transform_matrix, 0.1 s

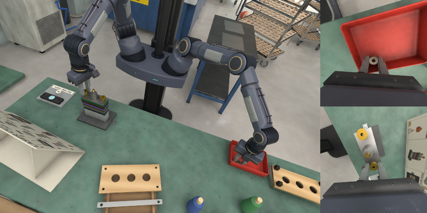R 524 -176 972, 0 -1 -100, 98 -21 0, 24. L 498 609 823, 0 0 -100, 31 95 0, 25. Base. Camera 1032 253 1576, -68 -10 -73, -30 94 16
right matrix: 0.209 0.978 -0.001 0.524 0.978 -0.209 -0.008 -0.176 -0.008 0.001 -1.000 0.972; gripper: 0.024
left matrix: -0.950 0.313 -0.002 0.498 0.313 0.950 -0.004 0.609 0.001 -0.004 -1.000 0.823; gripper: 0.025
base: 0.000 0.000 0.000

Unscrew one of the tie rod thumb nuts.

right matrix: -0.282 0.959 -0.004 0.525 0.959 0.282 -0.001 -0.176 0.000 -0.004 -1.000 0.973; gripper: 0.000
left matrix: -0.950 0.313 0.000 0.498 0.313 0.950 -0.002 0.609 -0.001 -0.002 -1.000 0.816; gripper: 0.000
